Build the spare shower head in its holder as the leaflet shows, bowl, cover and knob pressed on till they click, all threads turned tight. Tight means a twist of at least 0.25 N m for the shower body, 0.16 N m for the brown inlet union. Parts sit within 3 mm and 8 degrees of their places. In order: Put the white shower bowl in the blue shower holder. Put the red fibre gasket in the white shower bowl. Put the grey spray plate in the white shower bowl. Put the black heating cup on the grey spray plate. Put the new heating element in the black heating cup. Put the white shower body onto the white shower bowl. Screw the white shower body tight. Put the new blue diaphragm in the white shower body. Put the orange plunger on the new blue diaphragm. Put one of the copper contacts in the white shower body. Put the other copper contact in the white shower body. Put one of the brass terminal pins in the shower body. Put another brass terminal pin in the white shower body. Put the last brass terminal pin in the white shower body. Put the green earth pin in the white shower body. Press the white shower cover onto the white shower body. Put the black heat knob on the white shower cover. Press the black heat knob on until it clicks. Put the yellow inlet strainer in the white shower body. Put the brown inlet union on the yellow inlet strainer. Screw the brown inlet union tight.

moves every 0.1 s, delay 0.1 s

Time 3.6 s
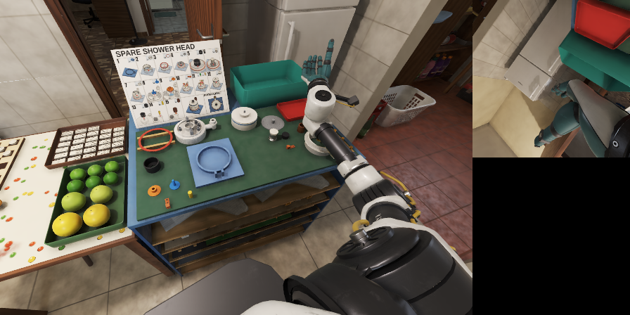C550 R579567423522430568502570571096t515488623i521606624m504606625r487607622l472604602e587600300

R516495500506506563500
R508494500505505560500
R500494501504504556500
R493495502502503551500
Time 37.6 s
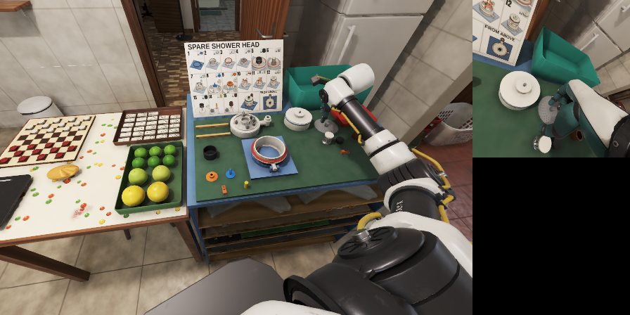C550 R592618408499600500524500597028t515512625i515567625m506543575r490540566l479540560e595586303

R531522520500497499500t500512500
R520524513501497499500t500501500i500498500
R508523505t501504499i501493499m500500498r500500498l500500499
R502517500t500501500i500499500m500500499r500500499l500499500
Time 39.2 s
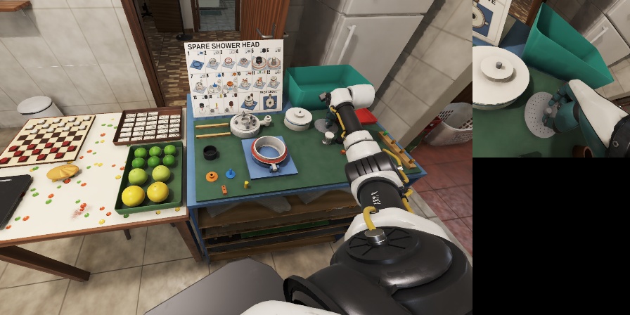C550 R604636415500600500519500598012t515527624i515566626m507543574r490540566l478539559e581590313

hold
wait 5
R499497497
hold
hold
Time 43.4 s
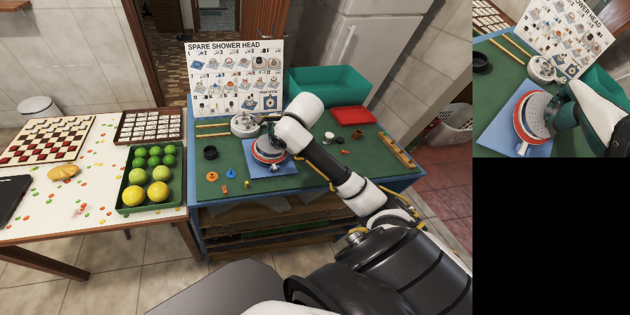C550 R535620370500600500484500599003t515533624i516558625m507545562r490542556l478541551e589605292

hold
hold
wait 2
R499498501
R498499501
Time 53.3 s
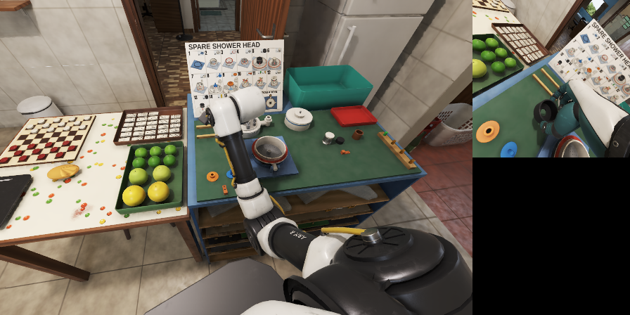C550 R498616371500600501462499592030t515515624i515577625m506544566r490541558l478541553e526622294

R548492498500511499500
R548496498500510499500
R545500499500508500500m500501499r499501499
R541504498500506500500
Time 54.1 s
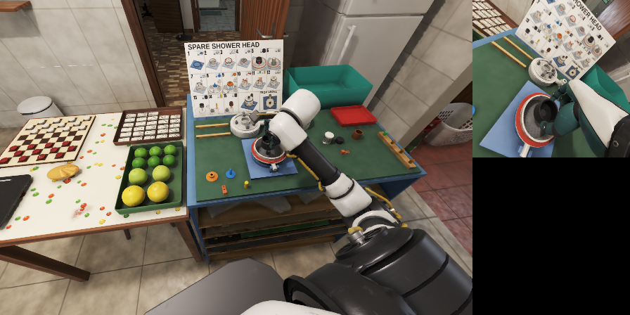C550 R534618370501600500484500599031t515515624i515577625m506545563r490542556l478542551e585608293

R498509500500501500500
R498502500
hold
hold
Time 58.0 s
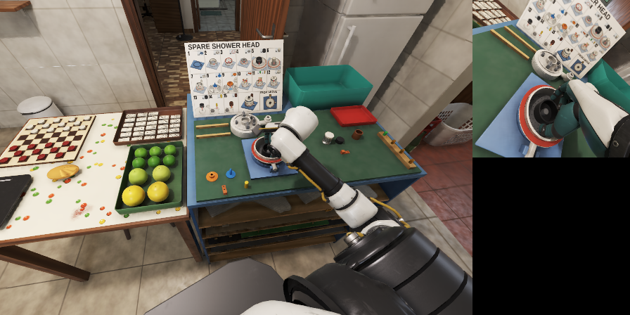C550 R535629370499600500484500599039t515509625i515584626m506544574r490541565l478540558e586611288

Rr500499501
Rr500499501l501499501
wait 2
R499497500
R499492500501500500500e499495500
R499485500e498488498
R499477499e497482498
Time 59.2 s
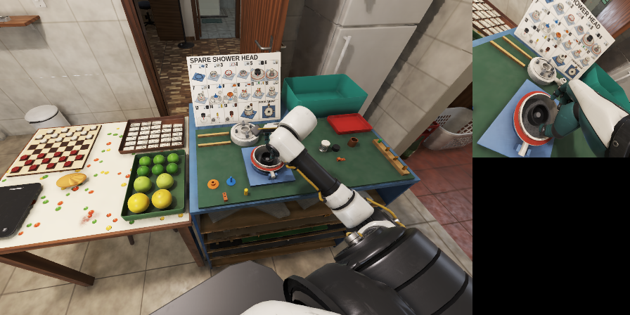C549 R533627373499600501484499599039t515509625i515584626m506544574r490540566l479539560e582612290

R499479499e498480498
R499480499e499480498
R499479499e499480499
R499479499e499480499
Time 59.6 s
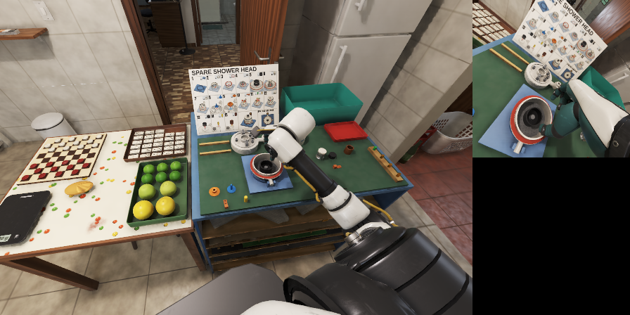C548 R532628375499600501484499599039t515509625i515584626m506544574r490540566l479539560e580614291

R499481499e499480498
R499486499e499482496
R499492499e499488497
hold
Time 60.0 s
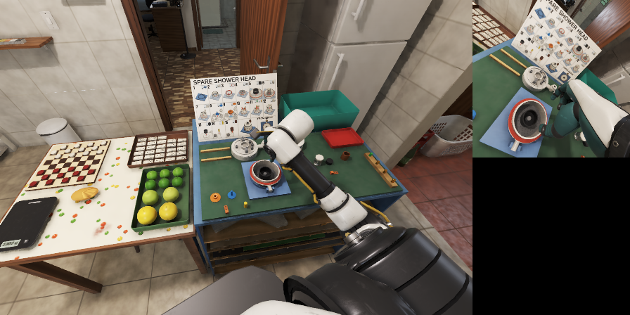C547 R532629376499600501484499599039t515509625i515584626m506544574r490540566l479539560e578615292

hold
hold
hold
R507490505500501500500
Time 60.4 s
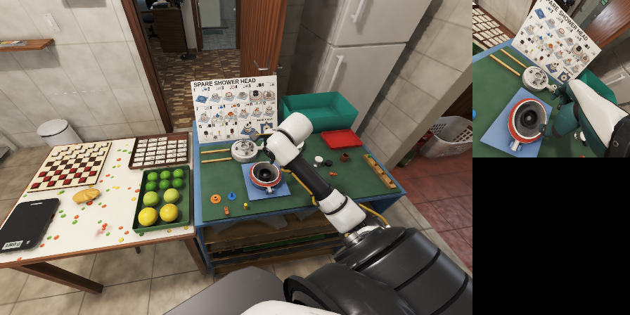C547 R532631376499600500484500599039t515509625i515584626m506544574r490540566l479539560e577616291

R516483511500503500500
R529485517500505500500
R540491520500508500500
R547497520500512500500
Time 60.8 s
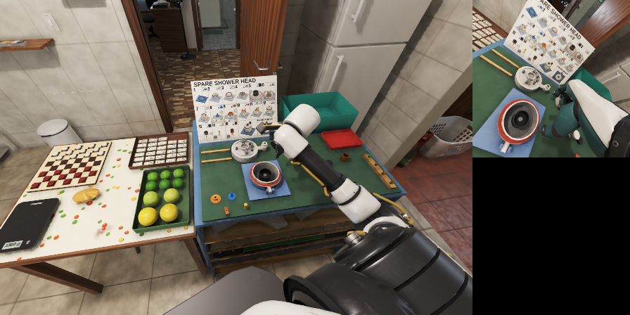C547 R539626380499600500488500599039t515510625i515584626m506544574r490540566l479539560e587606295

R549502518500515500500
R548508517500517499500
R547512516500518499500
R546518514500516500500
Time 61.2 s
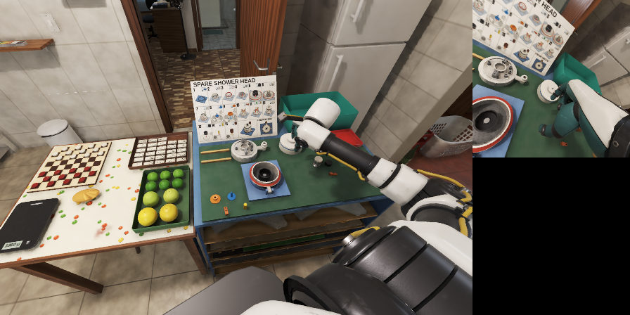C547 R557627388500600500505500600039t515510625i515584626m506544574r490540566l479539560e601587295

R546521513500513499500
R546525511500510499500
R543528509501508500500
R536532506501506499500
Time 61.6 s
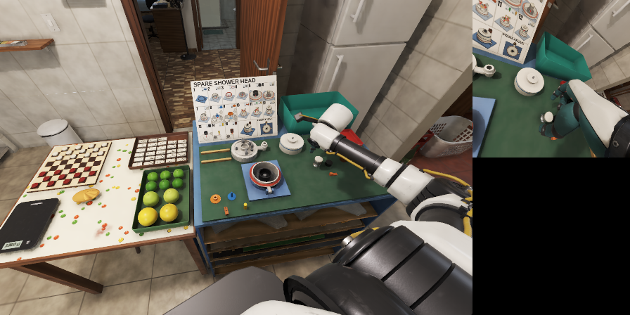C547 R578636394500600499527501596039t515510625i515584626m506544574r490540566l479539560e602586294

R527533504500504499500
R515530502
R504523500501501499500
R499512499
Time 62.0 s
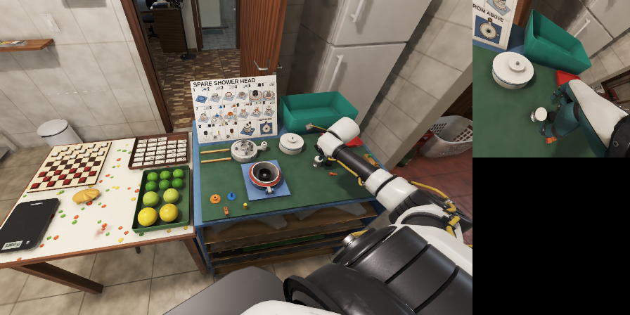C547 R593652397500600499535501594039t515510625i515584626m506544574r490540566l479539560e597596293

hold
R499498499500500500500
hold
hold
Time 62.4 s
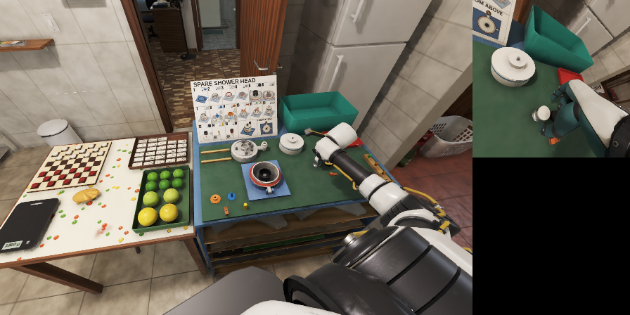C547 R593655397500600500536500593039t515510625i515584626m506544574r490540566l479539560e595599293

R499502499t500504500i500496500
R499506499
R499509498i500496500
R499509498t500503500i500495500
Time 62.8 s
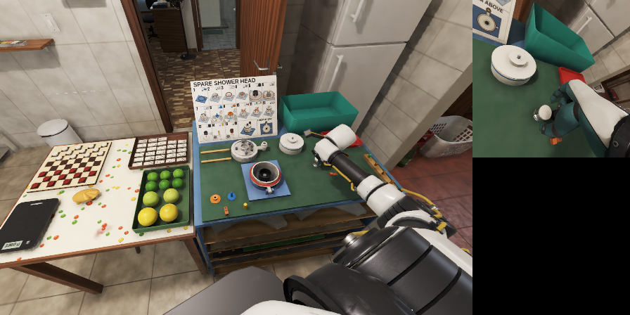C547 R593657397500600500536500593035t515513625i515580626m506544574r490540566l479539560e594600293

R499508499t500503500
R499506499t500504500
Rt500501500i500498500
Rt500505499i500493499m500500499r500500499l500500499
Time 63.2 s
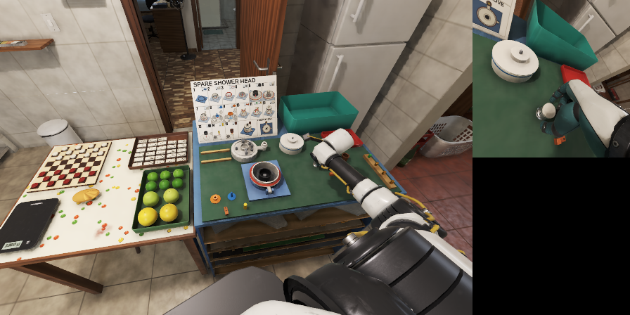C547 R593661397500600500535500593030t515515625i515576626m506544574r490540566l479539560e591603293

Rt500502500i500499500m500500501r500500501l500501500
Rt500501500i500501500m500500501l500501500
Rt500504500i500496500m500500501r500500501l500500501
Ri500495500
R500498499t500505500
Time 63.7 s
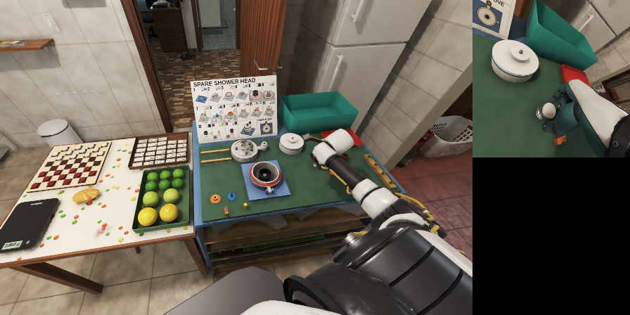C547 R593661397500600500536500593025t515519624i515574626m506544575r490540567l479540559e591603293

Rt500504500i500495500
Rt500504500i500495500
Rt500499500i500495500
Rt500504499i500496499m500500499r500500499l501500499
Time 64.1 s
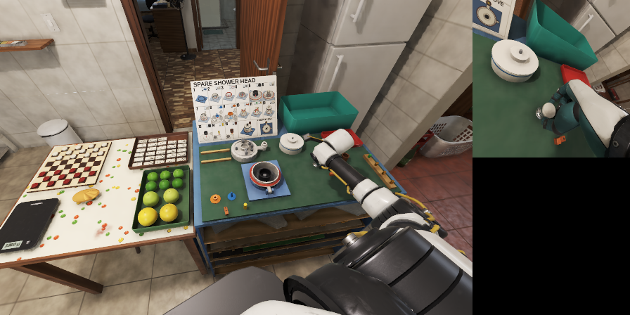C547 R594661397500600500536500593018t515523625i515569626m506543575r490540567l478539560e591603293

Rt501508498i501493498m500500497r500500497l501500498
R499496499t501514497i501490497l501500497
R497486499t501512497m500500497r500500497
R494475498501499500500t500512498i501489497m500500497r500500497l501500497
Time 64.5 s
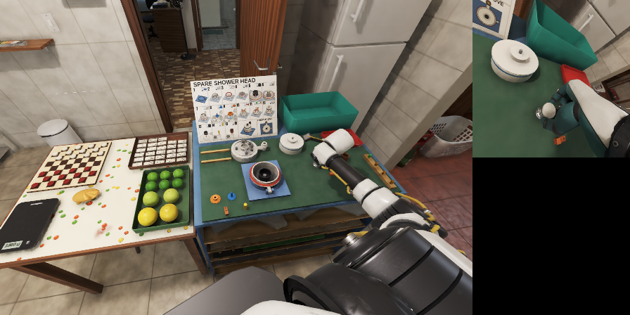C547 R594661396500600500536500593017t515524624i516567625m506544572r490540564l479539558e592603293

R482469493500497500500m500500497r500500497
R468470488500494500500m500500497r500500497l500500498
R458474485500491500500m500500497r500500497l500500498
R453480483499489500500
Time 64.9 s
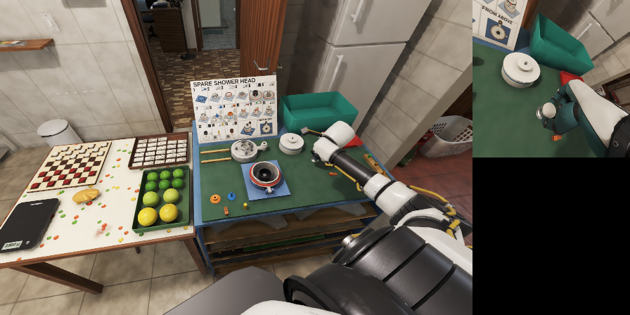C547 R586650394500600501531499595016t515524624i515567625m506544569r490540561l479539555e599595291

R450486483499486500500m500500497r500501497l500501498
R449490483500484501500
R449494483500483501500m500500497l500501498
R449496483500484500500
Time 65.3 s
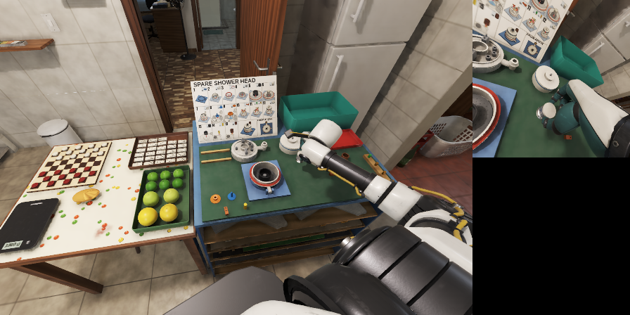C547 R566644387500600500512500599016t515524624i515567625m506544565r490540558l479540553e600595290

R449499483500486500500m500501498r500501499l500501499
R449502483500488500500
R452506484500491500500
R458510486499494500500r499501499l500501499
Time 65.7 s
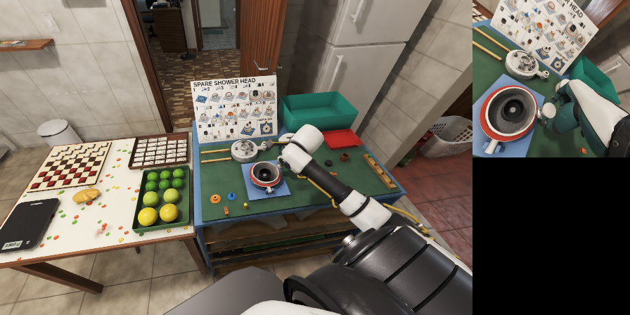C547 R544644380500600501491499600016t515524624i515567625m506544563r490541557l478541551e587611287

R472514491
R486516496500498500500
R495510498
hold
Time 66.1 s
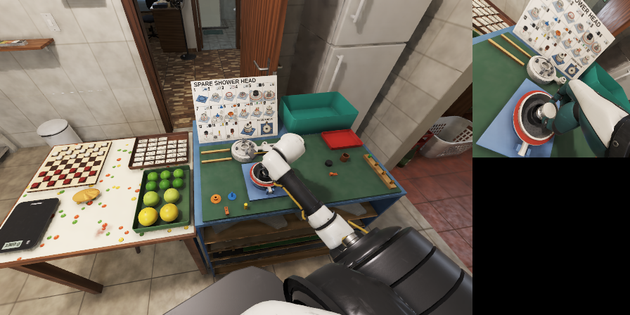C547 R532650376500600500484500599016t515524624i515567625m506545563r490542556l478542551e571623283

R500499499
hold
hold
R499499499
R500501499500501500500
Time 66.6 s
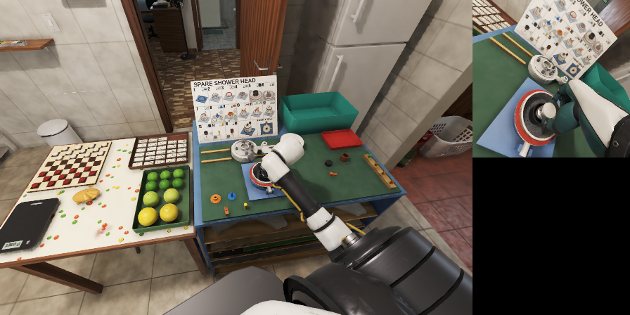C547 R532651376500600500484500599016t515524624i515567625m506545563r490542556l478542551e571624282

R500503499
R499503499
R499503499
R499503500
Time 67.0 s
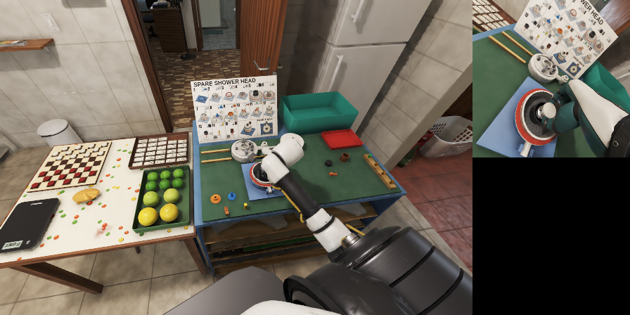C547 R532653376500600500485500599016t515524624i515567625m506545563r490542556l478542551e570624281

R499504500
R499504500
R499504499
R499503499
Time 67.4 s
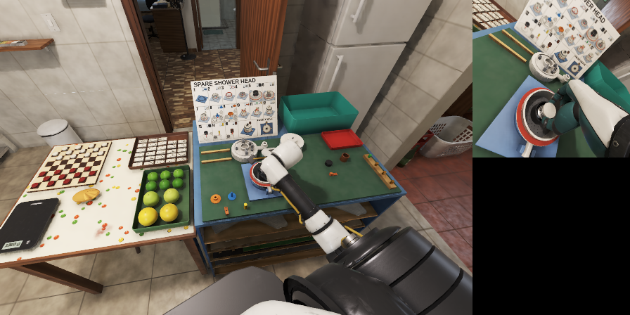C547 R532655376500600500485500599016t515524624i515567625m506545563r490542556l478542551e569625281

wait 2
R499498499
hold
R499499500
hold
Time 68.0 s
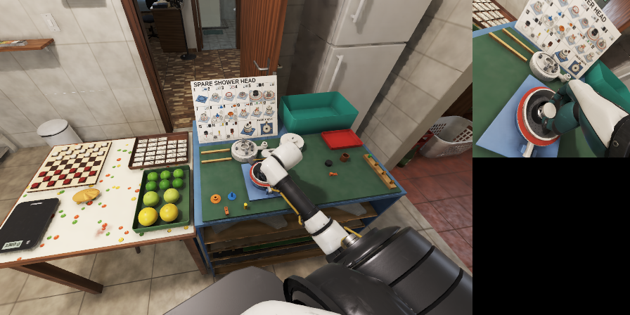C547 R532656376500600500485500599016t515524624i515567625m506545563r490542556l478542551e569625280

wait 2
Rt501506499i501495499
Rt501500500i500499500
Rt500498500i500502500
Rt500496500i500504500
Rt500493500i500508500m500499503r500499502l500499501
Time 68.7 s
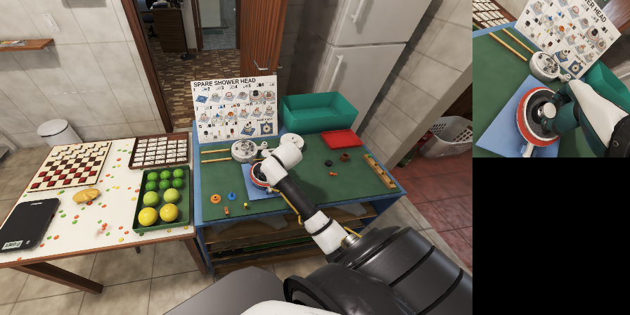C547 R532656376500600500485500599019t515523624i515568625m506545563r490542556l478542551e569625281

Rm500500506r501497503l501497503
Rt500497500m500500506r500499506l500499504
Rm500500506l501499503
R499495499t500501500m500499505r500500503l501499506
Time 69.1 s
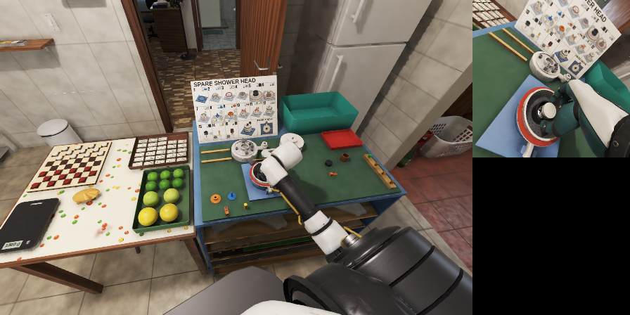C547 R532656376500600500485500599028t515517624i515576625m506544569r490540560l478540554e569625281

R499489499m500499504r500500502
R500482499m500500503r500500502
R500477499r500500502
R499479500r500500502
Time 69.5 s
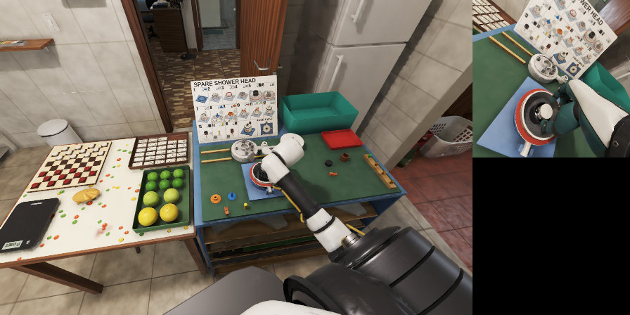C547 R532651376500600500485500599027t515518624i515576625m506543574r490540564l479539559e570624282

Rr500500502
hold
R499499499
hold
Rt500498500i500503500m500500501
Rt500486501i500517498m499504512r500500506l500500502
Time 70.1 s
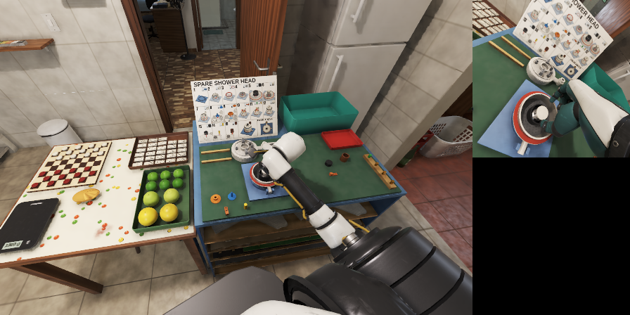C547 R532647376500600500485500599027t515518624i515576625m506544574r490540566l479539559e572622284

Rt499467497i502534493m498525534r498507527l500500515
Rt500455487i505542487m497564538r495544548l497520540
Rt499460482i506536485m499579522r498577538l492562539
Rt499476485i504523487m500560503r500577515l489584510
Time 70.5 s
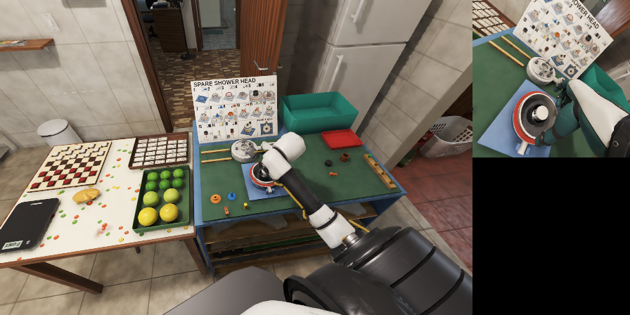C547 R532647376500600500485500599096t515481620i518613617m504582614r490559606l478544588e572622284

Rt501490492r498548494l493565489
Rt501496496m500511495r500518493l498532480
Rr500511494l500510490
R497493502t500502501i500499501m500502500r500504499l501501498
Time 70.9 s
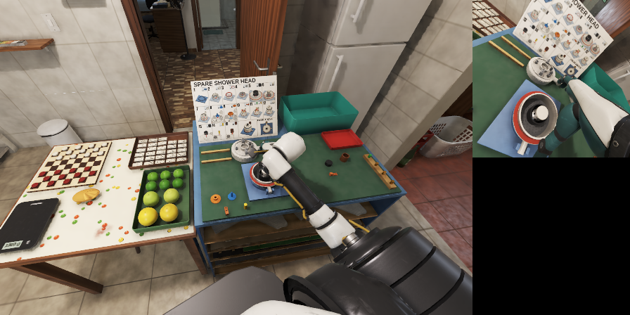C547 R532647376500600500485500599096t515464607i521630607m504628610r488624608l469622587e572622284

R494484508t500506504i500497502m500498502
R488481520t500501500i500499500m499500500
R481486534t500503502i500497502m500499501l500501499
R475493543t500499500i500501500
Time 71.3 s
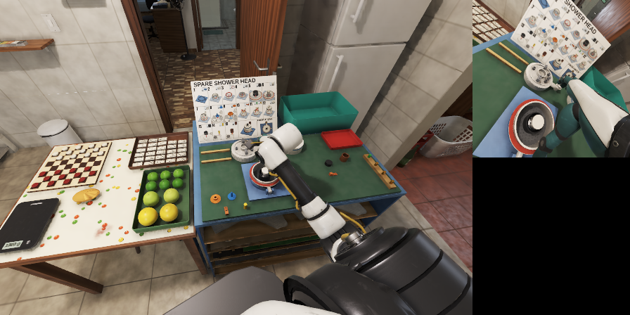C547 R528642382500600500485500599096t515467609i521628608m504628610r488627608l471620590e567622289

R472499546t500503502i500499501m500498501
R472504547t500506504i500497502m500497501
R473509546501499500500t500501500i501500500m500499500
R476516541t500502502i500499501m500500501
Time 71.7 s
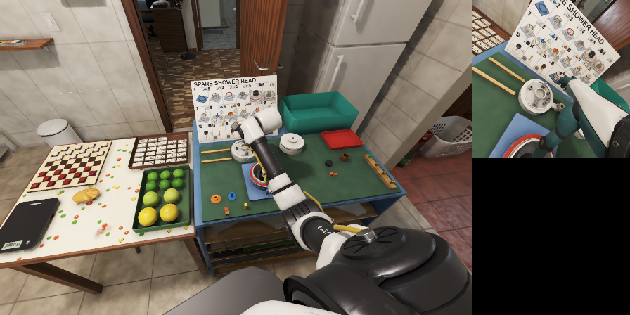C547 R517643402500600499484501599096t515471611i521626610m504626611r488627608l470622587e544619303

R480523534t500503502i500498501m500499500
R486527523t500505504i500497502m500498501
R493525511t500496498i500500501m500500501
R498517502
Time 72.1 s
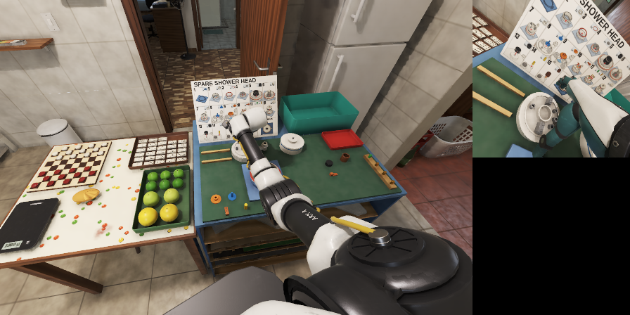C548 R510652415500600499484501599096t515473613i521624611m504625611r488627608l470622587e530611313

R500508499m500501500
hold
hold
hold
hold
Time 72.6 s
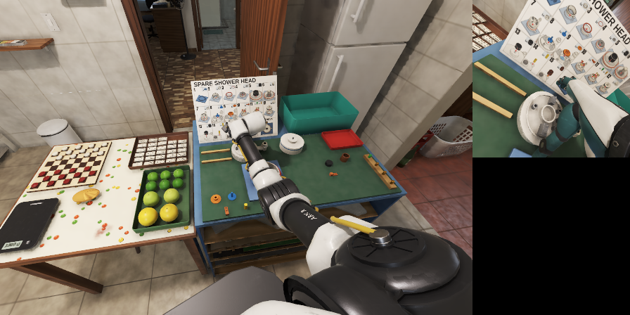C547 R510657416500600500484500599096t515467610i521626611m504626612r488627608l470622587e529611313

hold
R500498498
hold
R500498498
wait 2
R500503498
R500509498
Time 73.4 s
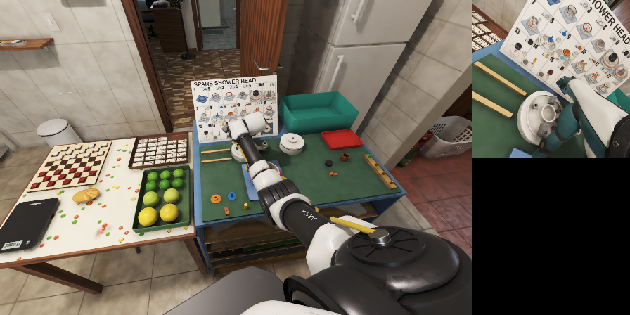C547 R510657416500600500484500599096t515467610i521626611m504626612r488627608l470622587e529611313

R499515498
R499516499
R499513499
R500509499
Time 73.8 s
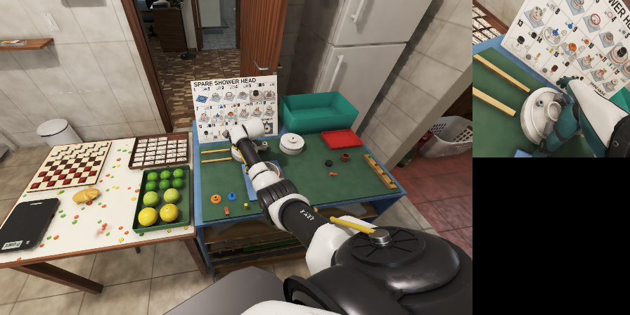C547 R510664416500600500484500599096t515467610i521626611m504626612r488627608l470622587e528611313

hold
R500499498
hold
hold
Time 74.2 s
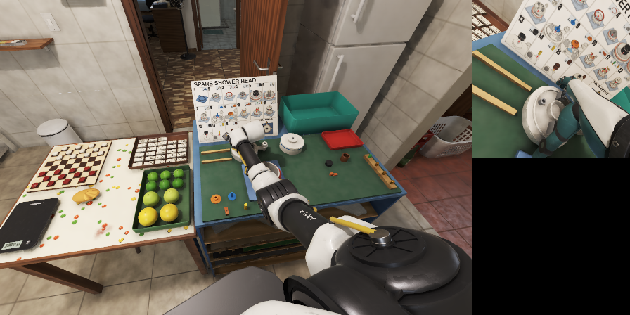C547 R510666416500600500484500599096t515467610i521626611m504626612r488627608l470622587e528611313

Rt500503503i500493506m500495505r500494505l502494506
Rt500510508i500487510m500488509r500488509l502489510
Rt500512508i500486510m500488509r500488509l501489510
Rt500510506i500487507m500487508r500488508l500490508
Rt500503501i500495502m500495503r500495503l500495504
